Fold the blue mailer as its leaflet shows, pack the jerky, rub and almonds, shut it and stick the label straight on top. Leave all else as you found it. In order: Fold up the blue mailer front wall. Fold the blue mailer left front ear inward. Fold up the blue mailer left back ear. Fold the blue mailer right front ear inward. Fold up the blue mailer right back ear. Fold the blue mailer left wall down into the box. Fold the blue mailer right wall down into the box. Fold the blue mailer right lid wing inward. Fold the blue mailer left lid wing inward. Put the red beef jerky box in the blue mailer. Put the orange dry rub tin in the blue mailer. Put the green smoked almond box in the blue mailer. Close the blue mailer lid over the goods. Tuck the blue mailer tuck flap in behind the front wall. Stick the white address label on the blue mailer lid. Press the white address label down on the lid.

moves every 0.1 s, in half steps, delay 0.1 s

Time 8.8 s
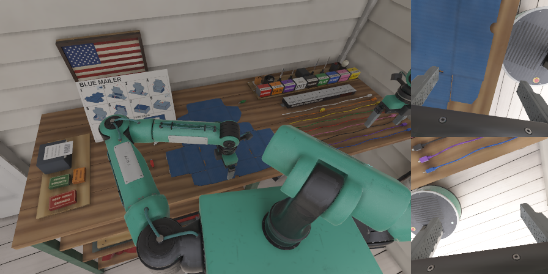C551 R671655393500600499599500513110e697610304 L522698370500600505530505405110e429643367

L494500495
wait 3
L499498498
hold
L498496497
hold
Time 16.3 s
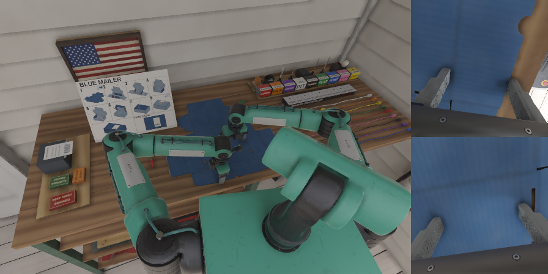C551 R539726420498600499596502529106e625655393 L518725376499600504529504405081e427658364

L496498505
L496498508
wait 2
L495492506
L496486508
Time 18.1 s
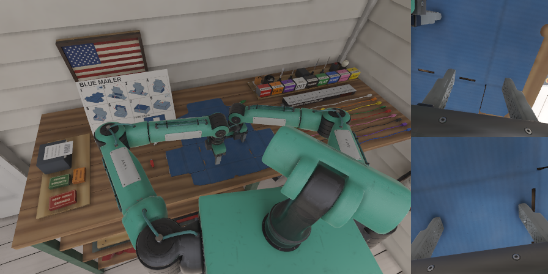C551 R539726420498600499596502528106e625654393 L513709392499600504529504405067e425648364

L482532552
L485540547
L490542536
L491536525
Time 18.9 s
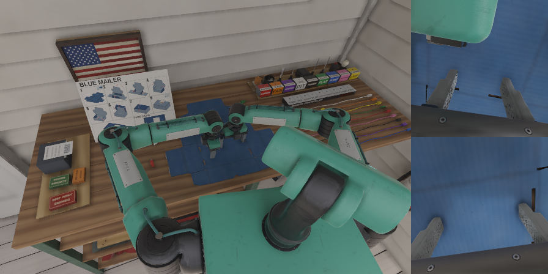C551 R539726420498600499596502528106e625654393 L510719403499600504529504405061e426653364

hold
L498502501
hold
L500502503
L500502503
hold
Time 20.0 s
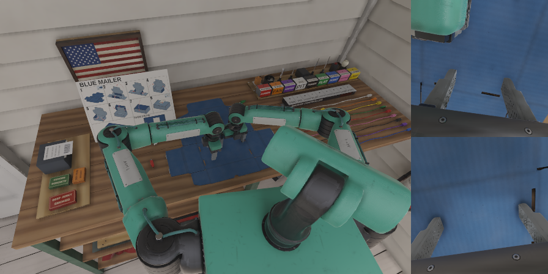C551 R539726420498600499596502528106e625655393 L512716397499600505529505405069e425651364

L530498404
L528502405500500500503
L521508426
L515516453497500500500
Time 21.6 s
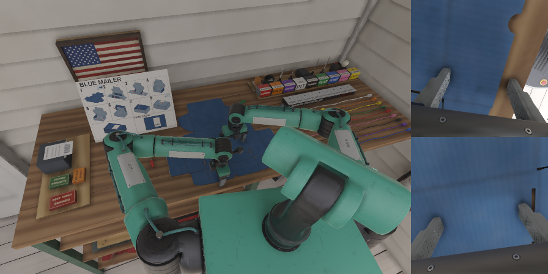C551 R539726420498600499596502528106e625655393 L519725374499600504529504404080e427659364

L493500518
L494500512
hold
hold
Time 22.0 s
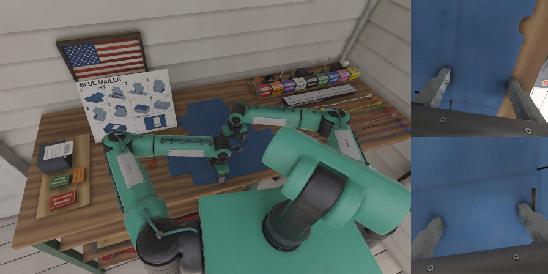C551 R539726420498600499596502528106e625655393 L518725376499600504529504404081e427658364

L496496508
L496490508
L496484508
L496484508503500500500
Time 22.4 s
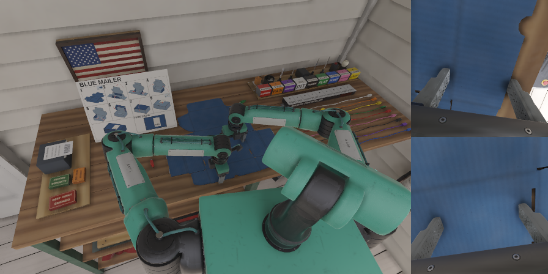C551 R539726420498600499596502528106e625655393 L518724376499600503529503404081e427658364

L496488508
hold
hold
hold
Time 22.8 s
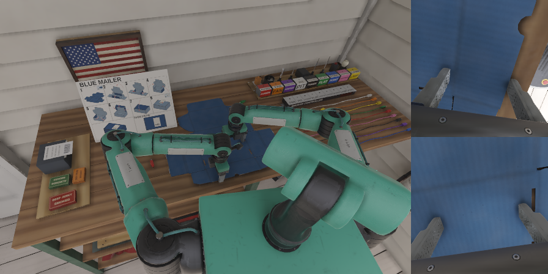C551 R539726420498600499596502528106e625655393 L518722377499600504529504404081e426657364

L495490509e498486501
L496480511
L495476514
L495476514
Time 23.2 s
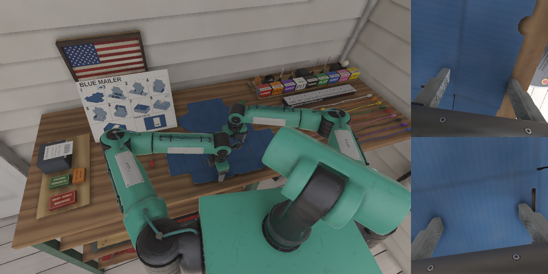C551 R539726420498600499596502528106e625655393 L518720377499600504529504404081e426655364

L495474516
L493474518
L495482514
L496492511
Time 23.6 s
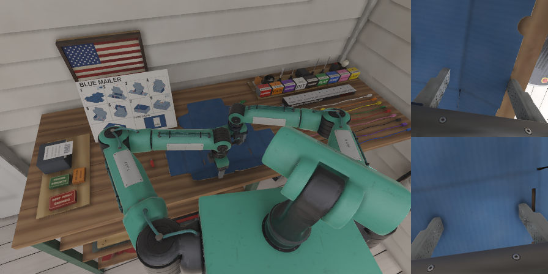C551 R539726420498600499596502528106e625655393 L517715379499600504529504404080e425652364

hold
hold
L507512480508500504500
L514524462516500505500
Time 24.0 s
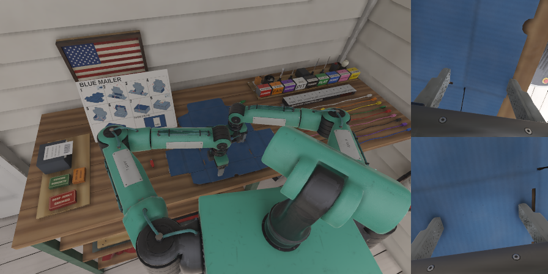C551 R539726420498600499596502528106e625655393 L517715380499600505529505405080e426652365

L512536466522500506500
L503538485522500506500
L498528504
L495510514504500502500
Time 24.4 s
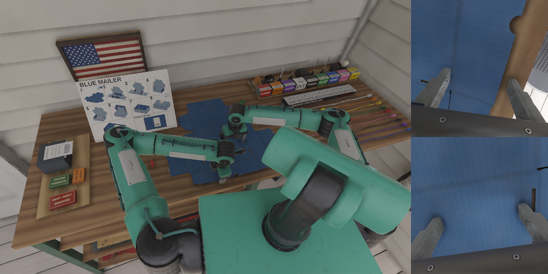C551 R539726420498600499596502528106e625655393 L519722374495598520528520406080e429656366

L493500518
L494498512
L496490508504500502500
L498480507511500504500
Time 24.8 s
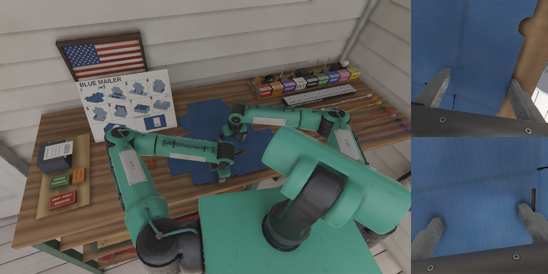C551 R539726420498600499596502528106e625655393 L518722377494598520528521407080e429655366

L496470508516500505500
L496464511516500505500e506468508
L493462518
L491464525497500500500
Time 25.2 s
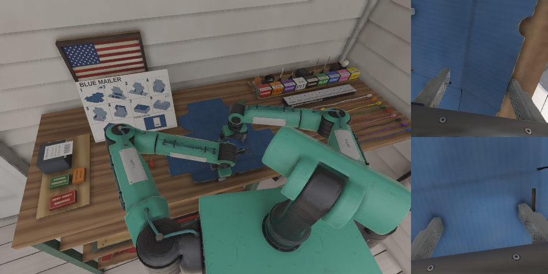C551 R539726420498600499596502528106e625655393 L518716378491595530527531409080e430650367

L488468534484500495500
L488472540477500493500
L484480542474498492500
L484488545473498491491
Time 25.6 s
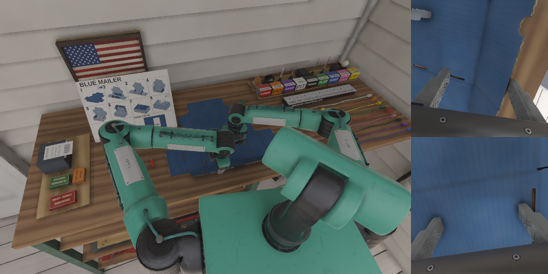C551 R539726420498600499596502528106e625655393 L516709384495598517528518406080e426647365

L481496555481500492500
L479506564489500496488
L480528566
L480544563
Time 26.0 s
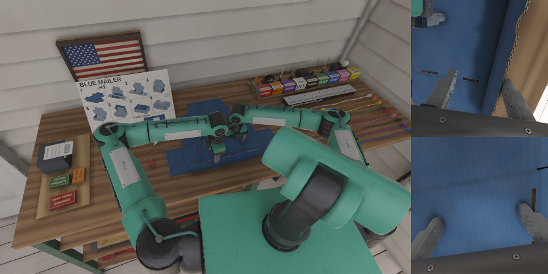C551 R539726420498600499596502528106e625655393 L512709395499600504529504404061e425649364

L483552551e507518502
L486548538
L493532520
hold
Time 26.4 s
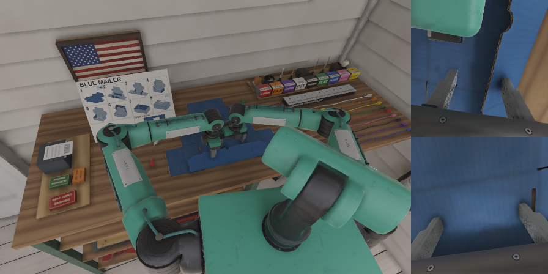C551 R539726420498600500596502528106e625655393 L510716403500600503529503404061e426651364

L495520509
hold
hold
hold
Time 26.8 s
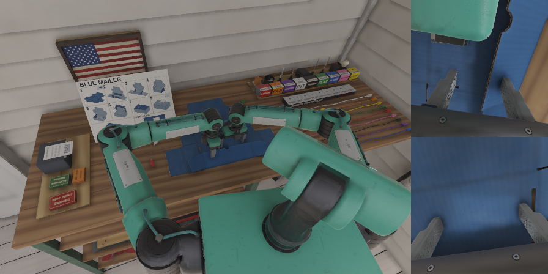C551 R539726420498600500596502528106e625655393 L510717403500600502529502404061e426651364

hold
hold
hold
hold
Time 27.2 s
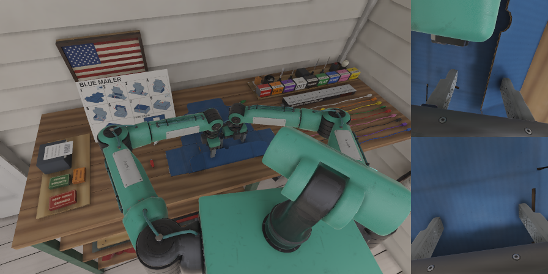C551 R539726420498600499596502528106e625655393 L510717404499600503529503404061e426651364

hold
hold
hold
hold
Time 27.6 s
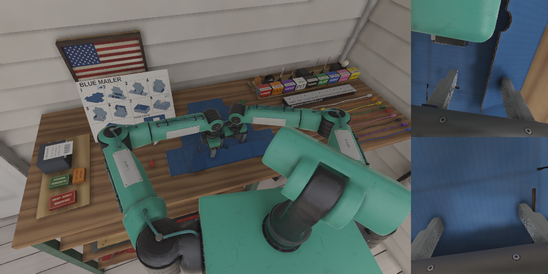C551 R539726420498600499596502528106e625655393 L510717404499600503529503404061e426651364

hold
hold
hold
L501494492
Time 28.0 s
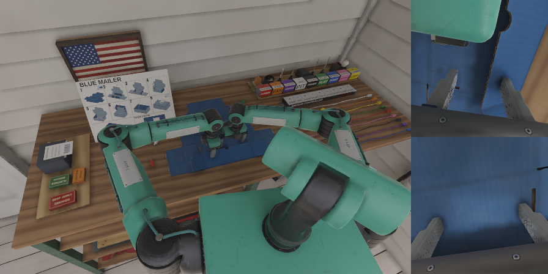C551 R539726420498600499596502528106e625655393 L510717404499600503529503404061e426651364

L506476478
L511468459
L516472445
L518486438
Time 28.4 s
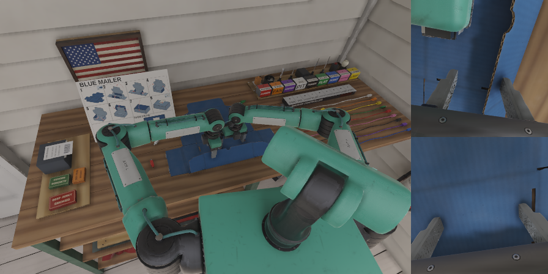C551 R539726420498600499596502528106e625654393 L511712398499600504529504404060e425649364

L512500440503502500495
L482510453512502496500
L446514463522502493493e430504448
L420516465530502492500e407502425
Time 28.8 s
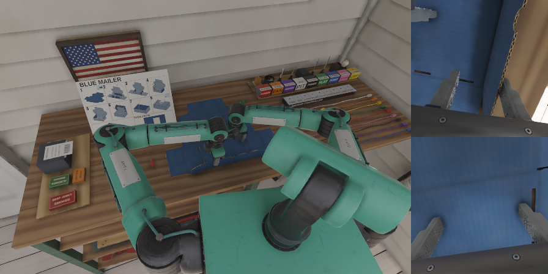C551 R539726420498600499596502528106e625654393 L511712387500599510528510405048e417650359

L415514465534504492497
L424512470530504492500
L441508482522502496500
L459506509510502497500
